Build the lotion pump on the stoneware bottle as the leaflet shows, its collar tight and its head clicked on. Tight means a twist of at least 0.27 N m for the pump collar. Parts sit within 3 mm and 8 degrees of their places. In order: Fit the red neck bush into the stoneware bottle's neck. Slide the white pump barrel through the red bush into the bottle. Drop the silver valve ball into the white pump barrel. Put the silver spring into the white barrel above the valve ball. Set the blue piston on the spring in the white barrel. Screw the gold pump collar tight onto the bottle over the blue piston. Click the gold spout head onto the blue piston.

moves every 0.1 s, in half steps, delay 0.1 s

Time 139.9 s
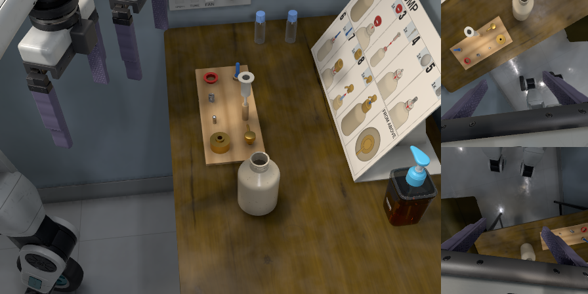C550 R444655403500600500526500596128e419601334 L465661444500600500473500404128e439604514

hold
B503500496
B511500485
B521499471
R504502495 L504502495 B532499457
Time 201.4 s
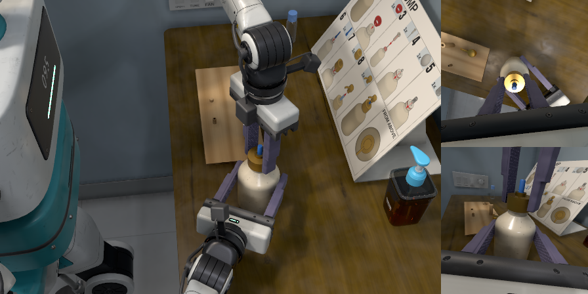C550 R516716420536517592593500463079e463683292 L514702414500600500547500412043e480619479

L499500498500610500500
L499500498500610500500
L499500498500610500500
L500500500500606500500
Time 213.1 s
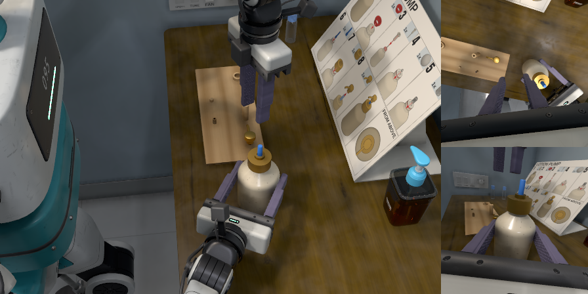C550 R516716420536517592593500463079e463683292 L512691436498600496556497417042e468613496

L498582553497406504500
L498584548499410503500
L498582544499414503500
L499576537497422504500
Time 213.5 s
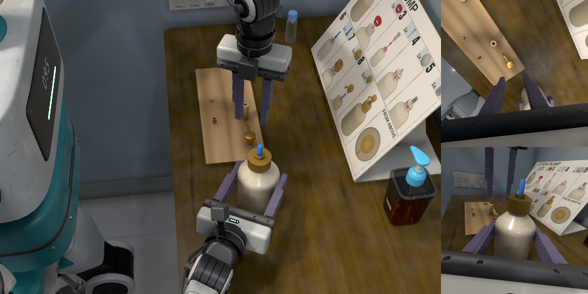C550 R516716420536517592593500463079e463683292 L512709447499600494596499473042e462621503

L500556522498446501500
L500536509500472500500e501508502
L499516503
hold
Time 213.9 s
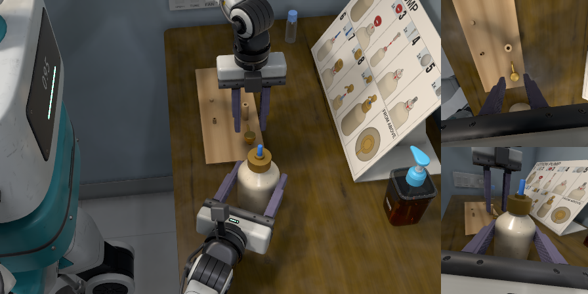C550 R516716420536517592593500463079e463683292 L511720451500600493600500508042e460626505

hold
L500500500
L501508497500504500500
L501518497500506500500
L501524497
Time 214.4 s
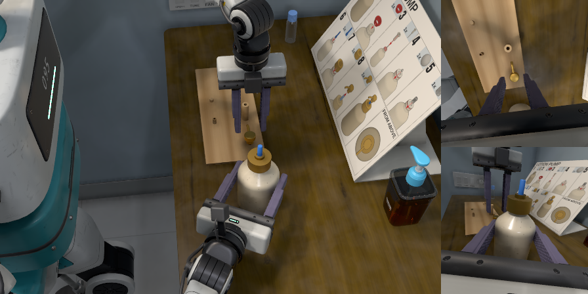C550 R516716420536517592593500463079e463683292 L511721451500600493600500506042e461626505

L501524497
L501524497
L501520497
hold
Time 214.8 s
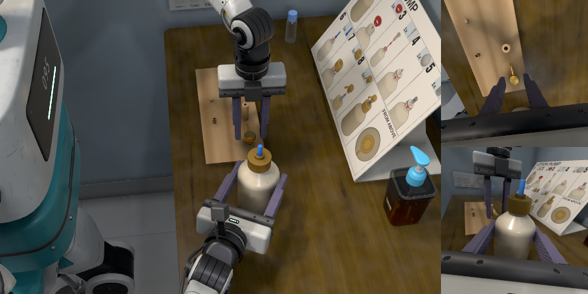C550 R516716420536517592593500463079e463683292 L512726451500600493600500505042e462629503

hold
L500500500500500500476
hold
hold
hold
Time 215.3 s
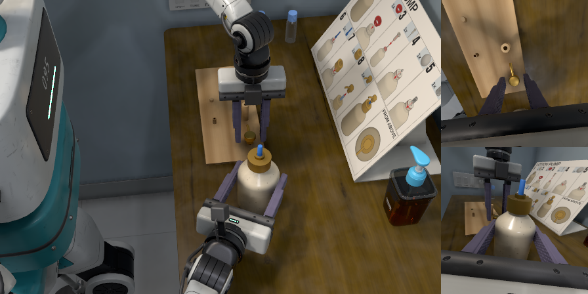C550 R516716420536517592593500463079e463683292 L512727450500600493600500505042e462630503

hold
hold
hold
L500500500500500500493
L500500500500500500504
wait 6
L500488500
L500474500500496500500
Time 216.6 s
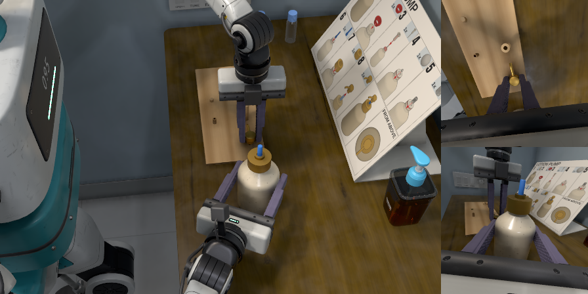C550 R516716420536517592593500463079e463683292 L512727450500600493600500505024e462630503

L501456493500478500500
L502442481501460502500
L502426465502446504500
L502416452502438504500
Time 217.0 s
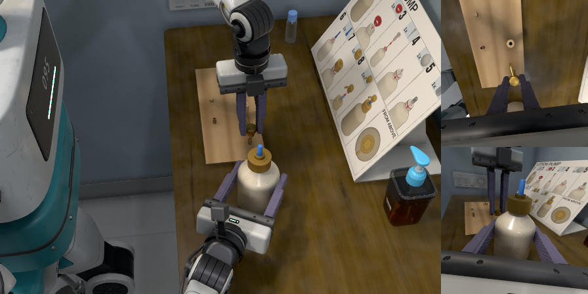C550 R516716420536517592593500463079e463683292 L512719449501600493598500520024e462626504

L502412447502432504500e526452471
L504414446502428504500
L505416444502428504500
L503420440502428504500
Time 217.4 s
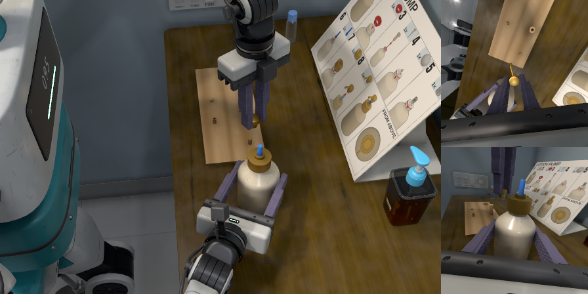C550 R516716420536517592593500463079e463683292 L513700437502600495576502565024e466616499

L504430437504420503500
L506448436504414503500
L504474437502422504500e531470442
L504496442501436502500
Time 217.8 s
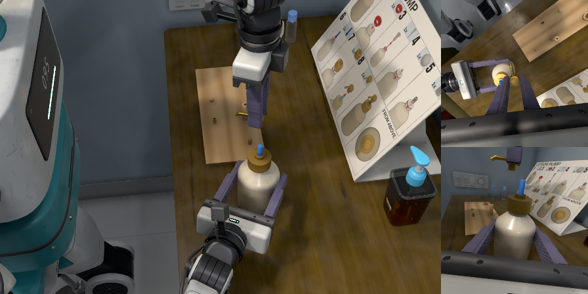C550 R516716420536517592593500463079e463683292 L513685424501600499526501596024e473608488

L502512461501456502500
L502518479500474500500
L500512491
hold
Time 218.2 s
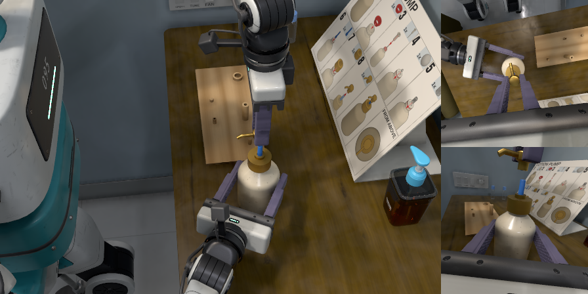C550 R516716420536517592593500463079e463683292 L514686415500600501491499600024e477606479

hold
hold
L504504500500506500500
L504508500500512500500
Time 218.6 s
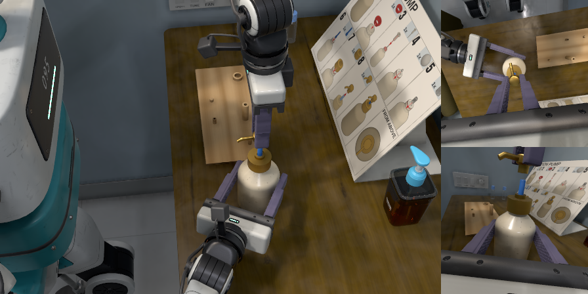C550 R516716420536517592593500463079e463683292 L514686415500600500491500600024e478606479

L504514498
L502518499
L500520500
L498520501
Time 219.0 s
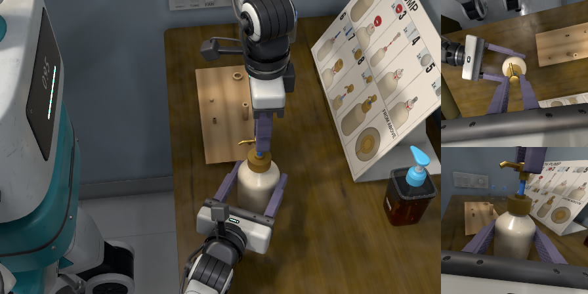C550 R516716420536517592593500463079e463683292 L515689414500600500496500600024e478608479

L498526501
L499532503
L499538503
L499542503
